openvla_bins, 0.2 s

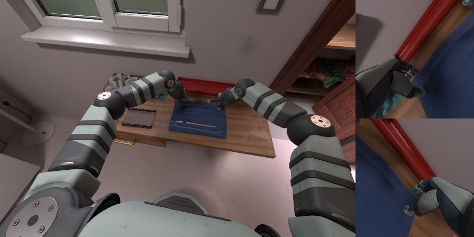R 228 -70 762, -1 59 81, 18 -79 58, 42, tips 13 14 105, 18 68 105, 3 69 105, -10 68 102. L 18 -95 778, -1 59 81, -18 80 -58, 43, tips 13 -13 104, 18 -68 105, 4 -68 105, -10 -68 103. Base. Head 10 55. Camera 1411, 0 -57 -82

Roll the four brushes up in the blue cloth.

128 130 130 128 128 128 104 127 128 128 128 126 128 128 126 128 128 128 128 128 130 130 128 128 128 113 128 129 129 128 128 129 128 129 129 128 128 128 128 128 128 128 128
